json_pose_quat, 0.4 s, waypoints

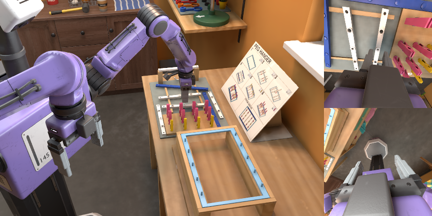R 346 -96 424, 0 0 -100, 0 -100 0, 94. L 226 658 71, 0 0 -100, 56 -83 0, 30. Base. Camera 752 -411 910, -42 68 -60, 86 51 -2
{"right": {"position": [0.346, -0.096, 0.424], "rotation": [0.000, -1.000, 0.000, 0.000], "gripper": 0.094}, "left": {"position": [0.226, 0.658, 0.071], "rotation": [0.002, 0.957, 0.290, 0.001], "gripper": 0.030}, "base": [0.000, 0.000, 0.000]}

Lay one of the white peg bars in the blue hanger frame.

{"right": {"position": [0.346, -0.097, 0.424]}, "left": {"position": [0.226, 0.658, 0.030], "rotation": [0.000, 0.955, 0.295, 0.003]}}
